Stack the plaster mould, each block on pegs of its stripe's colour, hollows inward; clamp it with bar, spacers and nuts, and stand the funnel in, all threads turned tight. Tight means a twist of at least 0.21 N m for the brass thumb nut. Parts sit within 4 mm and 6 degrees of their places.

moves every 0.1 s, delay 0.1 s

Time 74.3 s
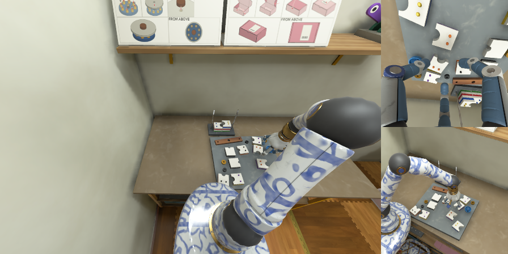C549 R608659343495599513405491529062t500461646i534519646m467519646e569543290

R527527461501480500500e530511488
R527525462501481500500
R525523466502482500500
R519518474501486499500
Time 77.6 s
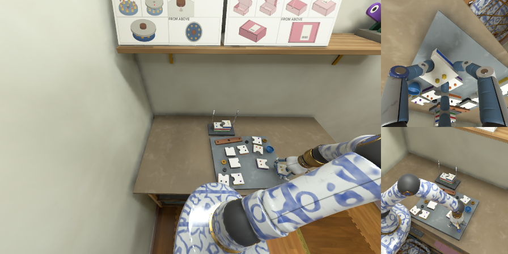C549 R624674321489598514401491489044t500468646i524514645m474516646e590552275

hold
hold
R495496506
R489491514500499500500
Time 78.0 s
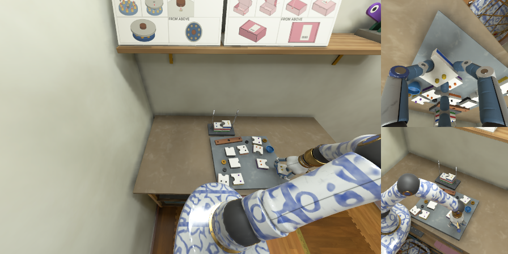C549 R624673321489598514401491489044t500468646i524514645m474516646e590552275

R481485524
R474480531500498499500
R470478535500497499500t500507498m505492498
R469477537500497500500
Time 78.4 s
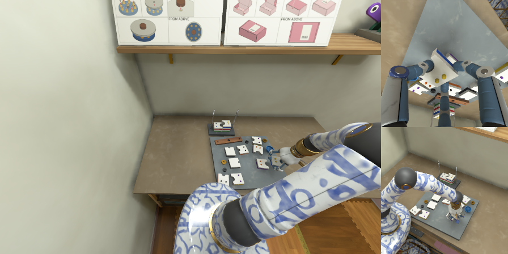C549 R615666332490599513401492486044t500468646i524514645m474516646e584548279

R469476538
R469476538500498500500
R469476538500497500500
R469477537500497500500
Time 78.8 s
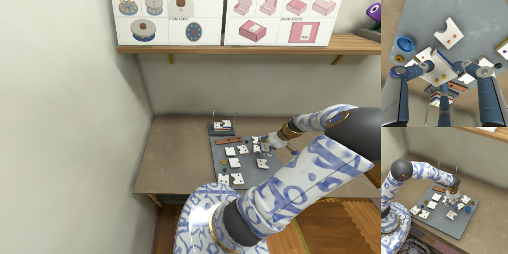C549 R602657348490599513402492483044t500468646i523513645m473515646e576545284

R469476538500498500500
R469476537501498500500
R469477537501497500500
R470477537500497500500
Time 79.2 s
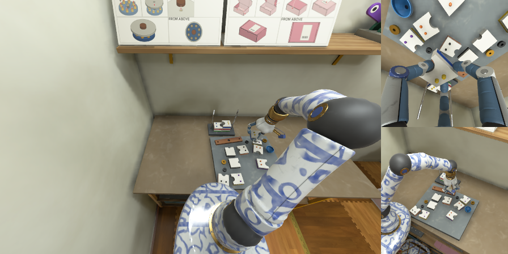C549 R589646363490599512402492480044t500468646i523513645m473515646e569544290

R470478538500498500500
R469479538500498500500
R468482538501497500500
R467485539501497500500
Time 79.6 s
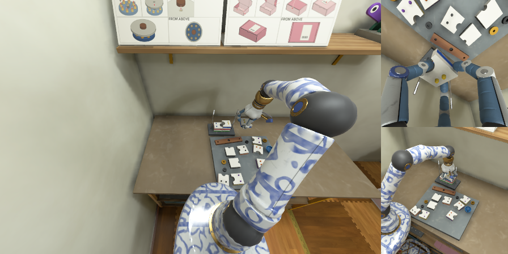C549 R575637380490599511403493476044t500468646i523513645m473515646e565546297

R467489540500498500500i499499499m507492497
R467493541500498500500
R466500541501497500500
R467507538
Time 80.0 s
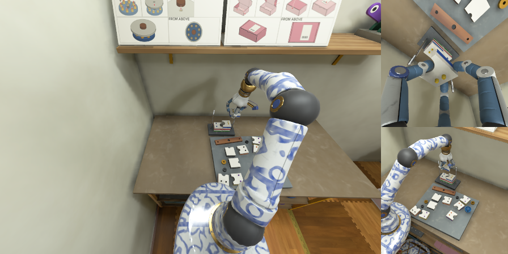C549 R561633397490599510404493472044t500468646i523513645m473515646e561552309

R472520529501498500500
R479534519
R487543509
R491546502
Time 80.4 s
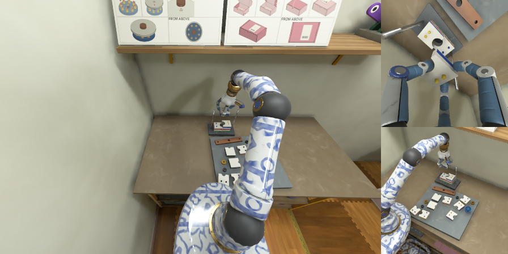C549 R550644408489599510405493470044t500468646i523513645m473515646e557562321

R493546500
R494543500
R495533500
R497522499
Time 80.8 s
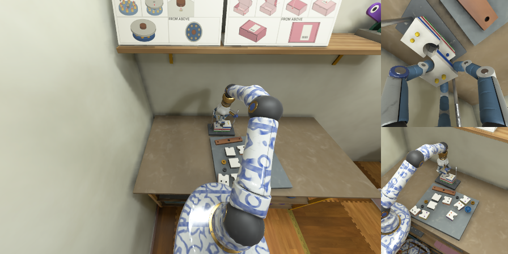C549 R547664408489599511405493470044t500468646i523513645m473515646e557569326

R499510499
hold
R500499500i500499500
hold
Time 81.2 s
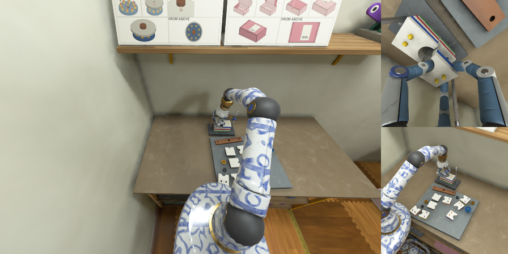C549 R546667408489599511405493470044t500468646i523513645m473515646e557570327

hold
R498501500501498500500
R496503500501497499500
R497507500
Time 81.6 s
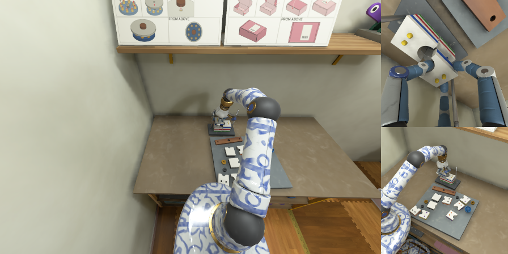C549 R546667408489599512405493468044t500468646i524513645m473515646e557570327

R498510499
R501510499
R503509498
R502508499
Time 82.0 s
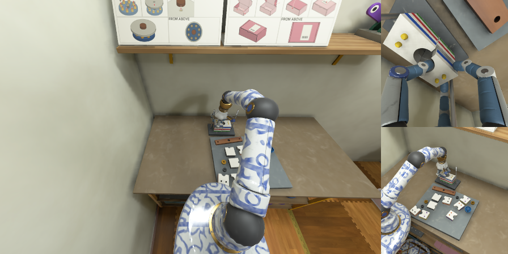C549 R546671408490599512406494467044t500468646i524513645m473515646e557571328

R501506500
R500506500
R500506500
R500504500
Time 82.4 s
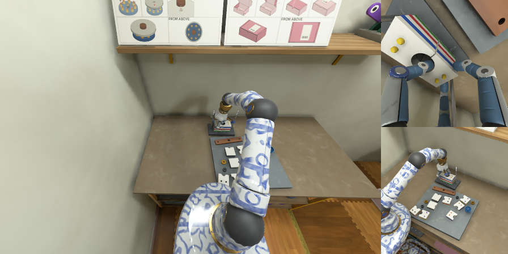C549 R546675407490599512406494467044t500468646i524513645m473515646e558573329

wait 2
Rt500503499i499500500m503496499
Rt500499500i499500500m500499500
Ri501501500m499500500
R501501500t500499500i502501500m499501500
Rt500498500i503501500m498501500
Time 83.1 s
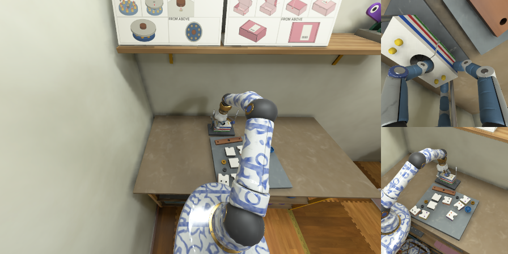C549 R546675407490599512406494467046t500466646i524513645m472516646e558573329

R500500500
hold
Rt500501500i501501500
Rt500501500i503502501m499501500
Rt500500501i503503501
Rt500499500i503503501
Ri502502501
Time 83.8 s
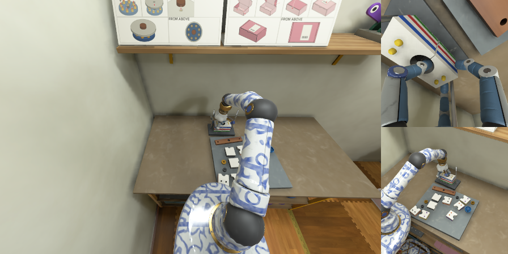C549 R546675407490599512406494467052t500465647i528515645m470517647e558573329

hold
R500495500
R500487500
R502475499
R504465499
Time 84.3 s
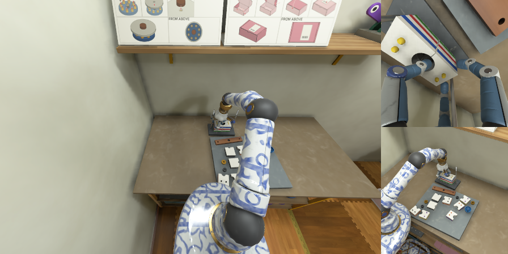C549 R546673407490599512406494467055t500464646i530517646m470518647e557572328

R505457500
R507451500
R509448499
R510447499
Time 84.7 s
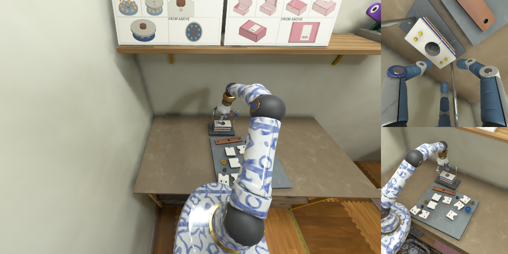C549 R548655407490599512406494467055t500464646i530517646m470518647e558565323

R516453495499503500500t500494500i505503500m495503500
R528463489498508500500t500489500i510506500m490506500
R539476483497512500500t500487500i513508500m488507500
R546489479496515500500
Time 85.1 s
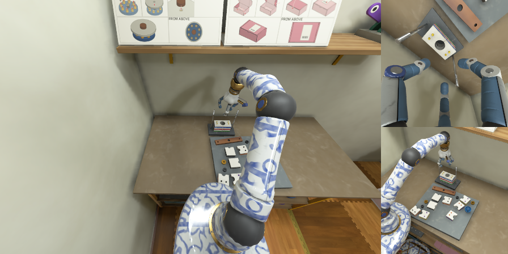C549 R556636405491599512404494472064t500459646i534520646m466520647e559559318

R547498477496517500500t500495500i505503500
R549500476497518499500
R548502477497517499500
R548506477496518499500
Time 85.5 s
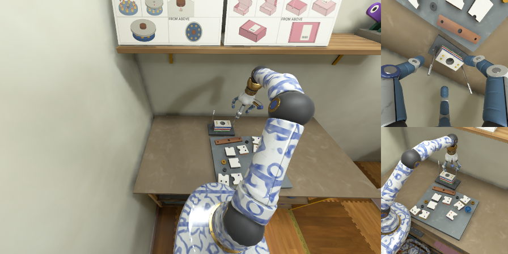C549 R576633396493599509400494496084t500450647i543525647m457525647e564555312

R545515478496519498500
R542524480496520498500
R536533483497519498500
R530541486497518498500
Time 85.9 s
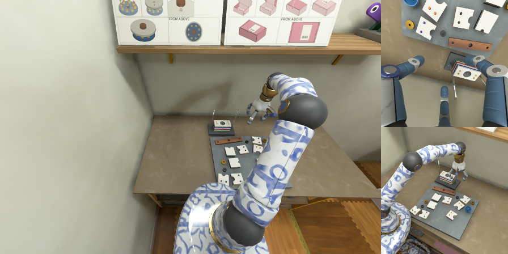C549 R597641386497600504404496528084t500450647i543525647m457525647e571557310

R525545488498518497500
R522547489498517497500
R520547490498517497500
R519545491498516498500
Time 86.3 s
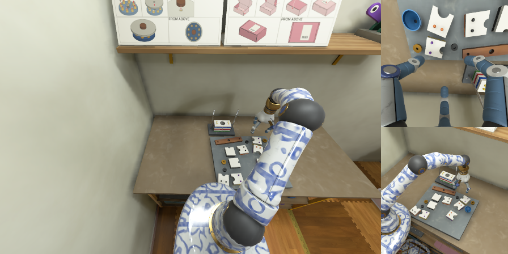C549 R608660381501600501414501552084t500450647i543525647m457525647e575564314

R516536492499513498500
R511525494500509498500
R506514496500505499500
R502506499500502499500
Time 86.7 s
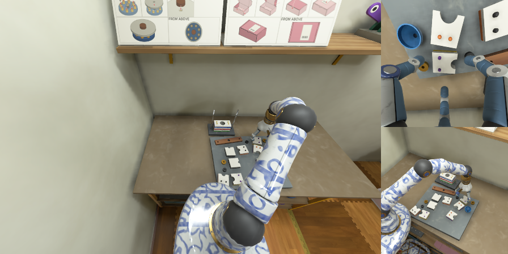C549 R613673378504600499424503565084t500450647i543525647m457525647e577569317

R501501500
hold
hold
hold
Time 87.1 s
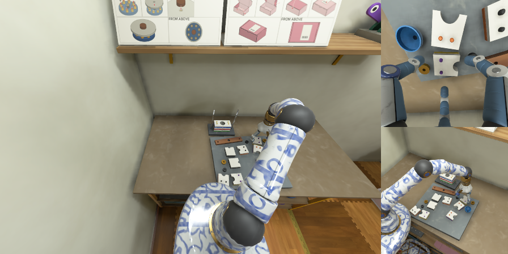C549 R614675378504600499425504566084t500450647i543525647m457525647e577570317

R499507501t500501500
R498513501t500504500i495497500m505497500
R498517501t500502500i499499500m501499500
R499517501t500504500i495497500m505497500
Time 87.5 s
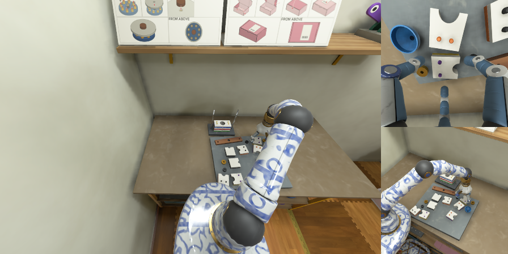C549 R614678378504600499425504566080t500452647i541524647m459524647e577571318

R499516500t500499500i501501500m499501500
R500512500t500499500i501501500m499501500
R500507500
hold
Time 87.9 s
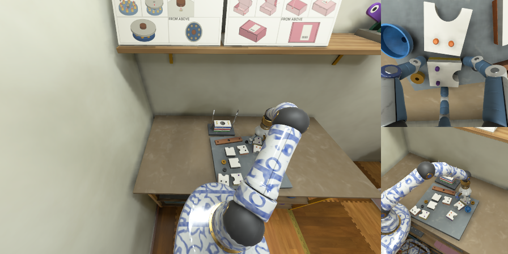C549 R614684378504600499425504566079t500452647i541524647m459524647e578575320

hold
Rt500503500i498498500m502498500
Rt500508500i493496500m507496500
Rt500501500i498499500m502499500
Rt500505499i493496499m507496499
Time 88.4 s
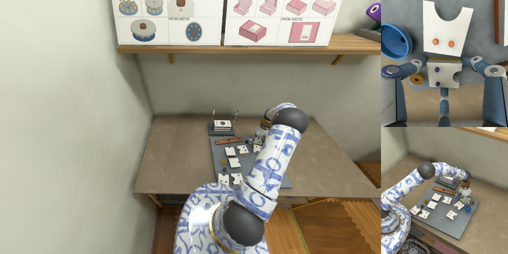C549 R614685378504600499425504566072t500456647i538522647m462522647e578575320

Rt500504500i497498500m503498500
Ri496497500m504497500
Rt500501500i498498500m501499500
Rt500504499i493495499m506497499
R500499500t500506499i491494498m508496498
R500494500
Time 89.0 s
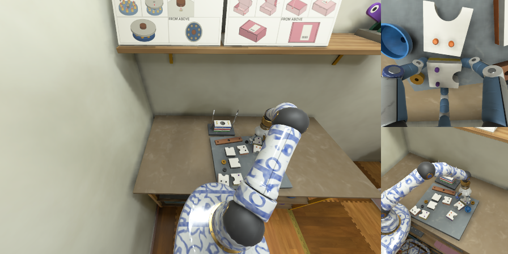C549 R614685378504600499425504566067t500458647i536521647m466520646e578575320

R500488500t500508499i491494498
R500481499m507496499
R500477500
R500478500
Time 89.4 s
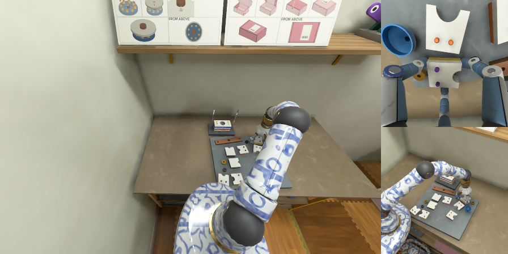C549 R614680378504600499425504566065t500458647i535521647m467520646e578573319

R500485500
R500492500
hold
hold
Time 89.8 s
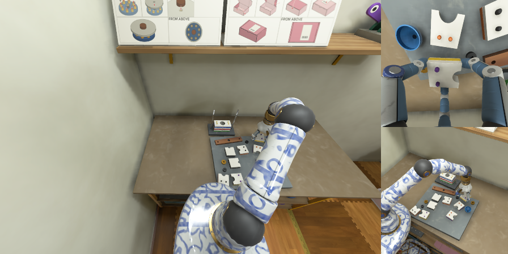C549 R614673378504600499425504566065t500458647i535521647m467520646e577569317

Ri492493498
R499498500500499500500
R496491502
R492480504500499500500
R487466508500498500500
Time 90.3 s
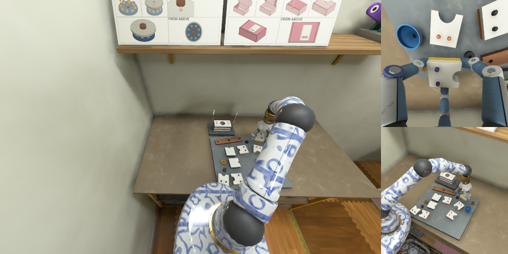C549 R612671379504600499424504565065t500458647i535521647m467519646e576568317

R483455510500497500500
R480449511500496500500
R478448512500496500500
R475451514500496501500
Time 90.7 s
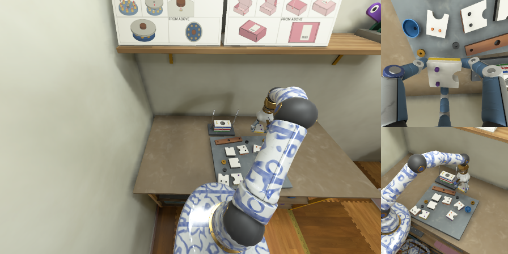C549 R605652383505600500421504562065t500458647i535521647m467519646e571561314

R470456517500496501500
R463465522500496500500
R456475525500496500500
R453487527499496500500i492492498
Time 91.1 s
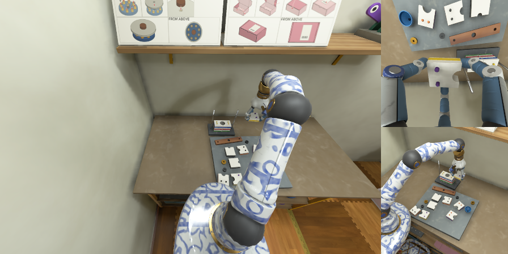C549 R591635391505600500418504557065t500458647i535521647m467519646e564557314

R451495528500496500500
R450499529500496500500
R451502528500496500500
R460513524500497500500
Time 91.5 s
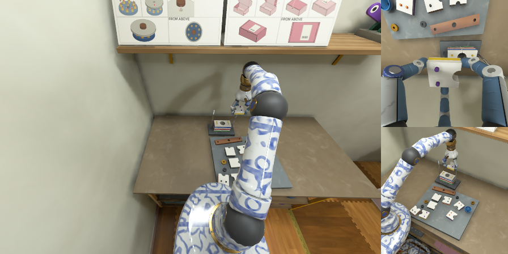C549 R570633402505600499415504552065t500458647i536520647m467519646e555562321

R471526518501498501500
R488538510501499501500
R501546503
R507549500
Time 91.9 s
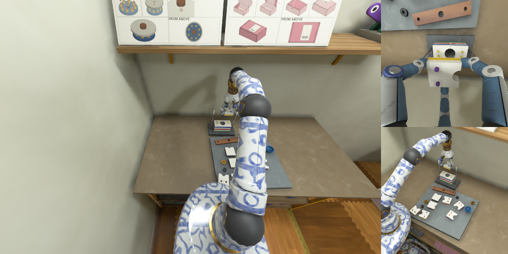C549 R561648409505600500413504550065t500458647i536520647m467519646e551570329

R507546500
R505536500
R504525500m505495498
R502512499
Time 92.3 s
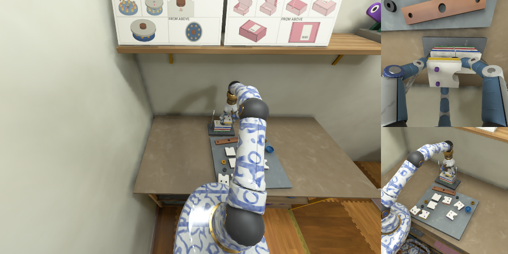C549 R563663409504600500413504550065t500458647i536520647m467519646e552575331

hold
hold
hold
hold
R502503501499499500500
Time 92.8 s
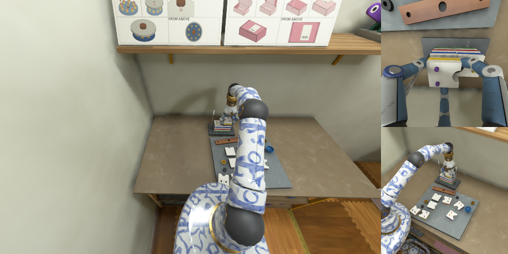C549 R563665409504600500413504550065t500458647i535520647m467519646e553576332

R504507501498500500500
R503508501
R501506501
R500505500
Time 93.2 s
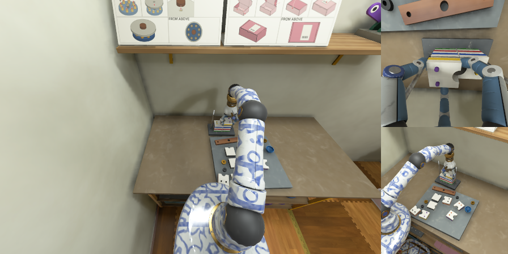C549 R564667409504600498413505550065t500458647i535520647m467519646e553579333

R500507500
hold
R500501500
hold
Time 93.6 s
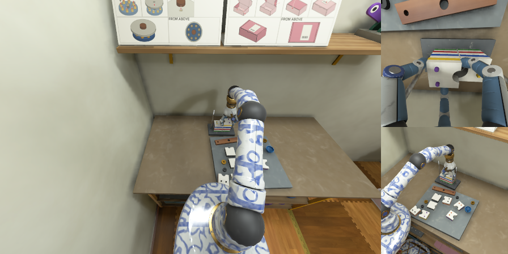C549 R564669409504600498413505550066t500457647i536521647m467519646e553580334

Rm504497499
Rt500506499i494495499m503498500
Rt500502500i498498500m501499500
Rt500499500i501500500m499500500
Rt500499500i501500500m499500500
Rt500498500i502501500m498501500
Rt500498500i502501500m498501500
Rt500496500i504502500m497502500
Rt500498500
Ri504502500
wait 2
Ri502501500
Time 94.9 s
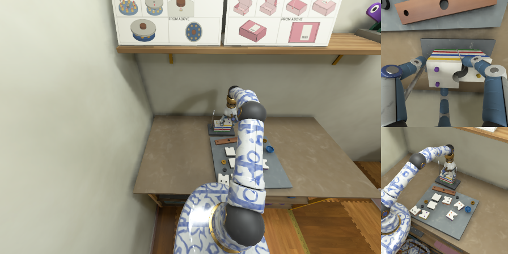C549 R564669409504600498413504550075t500453647i541523646m463521646e553580334

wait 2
R500491500i501500500
R500480500
R497468499i499500500m498502500
R495459499
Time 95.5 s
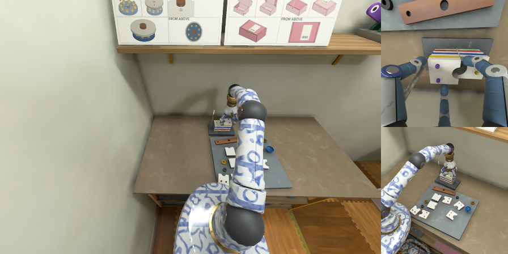C549 R564664409504600498413505550075t500453647i542523646m463521646e553576332

R492451500m498502500
R490448499499499501500t500498499i501501500m496502500
R486450492499498501500i502501500
R481456484499496500500t500498500
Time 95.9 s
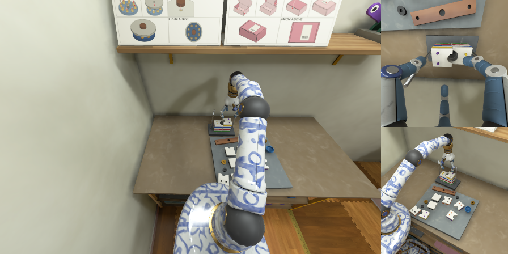C549 R560643409504600498413504549078t500452646i541524646m460523646e550569328

R474471471499493500500
R469487461499491500500
R468498457499490500500
R467503455498489500500
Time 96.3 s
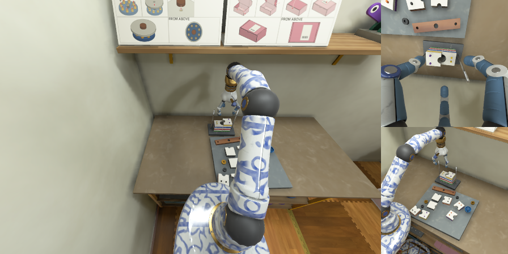C549 R551633398504600498409504541082t500451647i543524646m458524646e547556319

R468508456498489500500
R468512456498489501500
R468516457498489501500
R469520459498489500500
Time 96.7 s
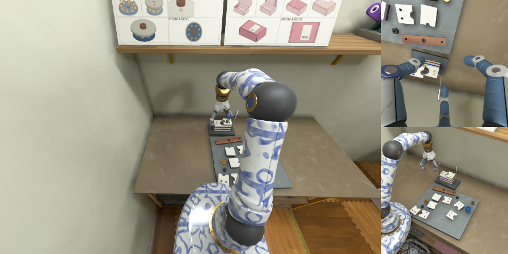C549 R537636379505600498404505526082t500451647i543524646m458524646e542544305

R470522460498489500500
R470523460498490501500
R470524459498490501500
R471524460498489500500
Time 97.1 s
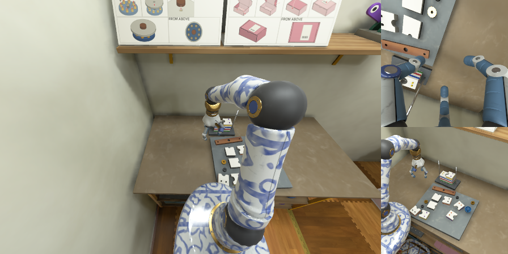C549 R523647359505600497400505508082t500451647i543524646m458524646e537539295

R470523460498489500500
R470523460498489501500
R470524460499489501500
R470524460499489501500
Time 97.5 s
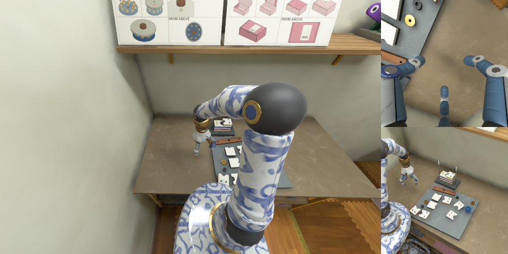C549 R512655344506600496400505494082t500451647i543524646m458524646e534538293

R470524460498490501500
R471524460498490501500
R472522462498490500500
R474520465499491500500
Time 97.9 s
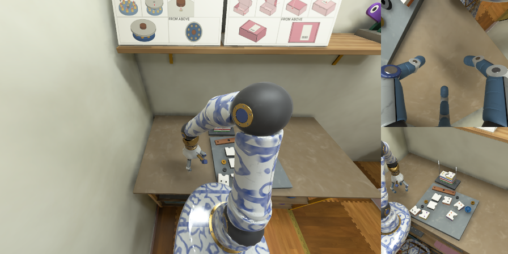C549 R500666327506600495402505479082t500451647i543524646m458524646e529538293

R480516474499493501500
R487510482499495501500
R494505491
hold
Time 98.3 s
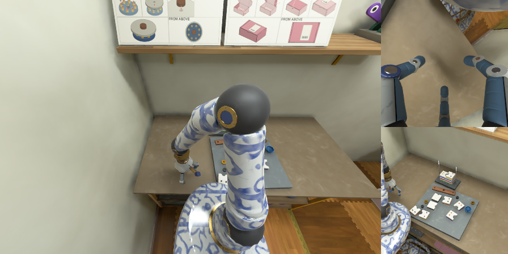C549 R491673315506600494405504468082t500451647i543524646m458524646e522540295

R500500500
hold
hold
B500495500
B500487500
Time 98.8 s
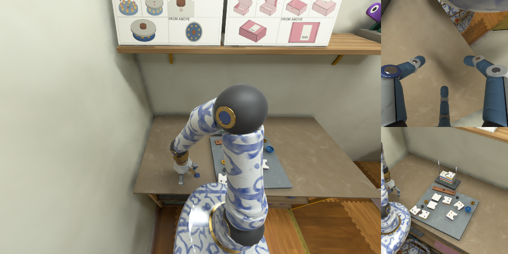C549 R491673314506600494405504468082t500451647i543524646m458524646e522541295

B500477500
B500468500
B500460501
B500453501
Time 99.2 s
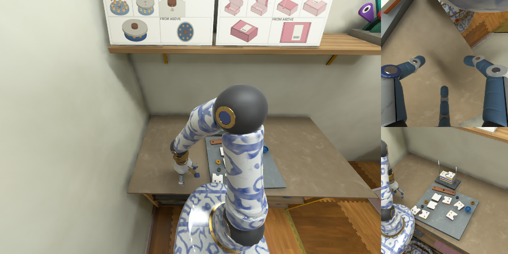C549 R491673314506600494405504468082t500451647i543524646m458524646e520541295

B500448500
B500444500
B500442501
B500441501
